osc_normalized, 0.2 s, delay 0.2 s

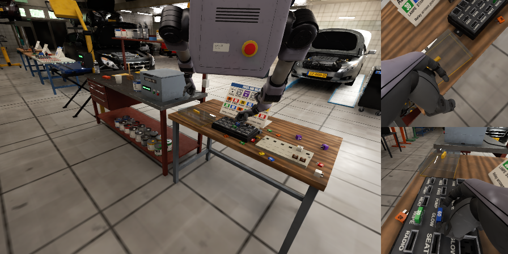R 509 -148 67, -39 36 -85, 71 70 -3, 11, tips 14 29 124, 22 66 125, 5 45 63, -12 43 56, -28 40 51. L 599 259 217, -46 34 -82, -51 65 56, 24, tips 15 -20 124, 23 -73 125, 5 -44 74, -11 -40 66, -27 -38 59. Base. Camera -712 34 631, 88 13 -46, 16 -99 4

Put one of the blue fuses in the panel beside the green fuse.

[0.005, -0.001, 0.011, 0.000, 0.000, 0.000, 0.80, -0.036, -0.167, 0.057, 0.013, 0.164, 0.063, 0.000, 0.000, 0.000, 0.000, 0.000, 0.000, 0.000, 0.000, 0.000, 0.000, 0.000, 0.000, 0.000, 0.000, 0.000, 0.51, 0.000, 0.000, 0.000, 0.000, 0.000, 0.000, 0.000, 0.000, 0.000, 0.000, 0.000, 0.000, 0.000, 0.000, 0.000, 0.000, 0.000, 0.000]
